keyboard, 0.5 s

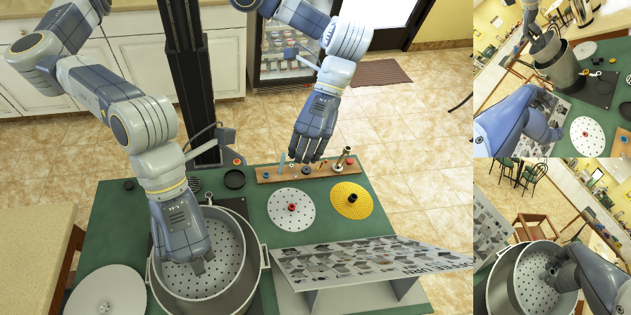R -71 440 126, -1 100 0, 36 0 -93, 8, tips 15 36 125, 24 57 125, 6 60 125, -10 43 56, -22 42 51. L 145 465 371, 0 100 0, 48 0 88, 50, tips 15 -15 124, 21 -79 125, 4 -80 125, -12 -80 122, -27 -82 109. Base. Camera 807, -1 81 59, 100 2 0

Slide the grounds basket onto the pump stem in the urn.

R> d4 f19 w2 x8 L> x1
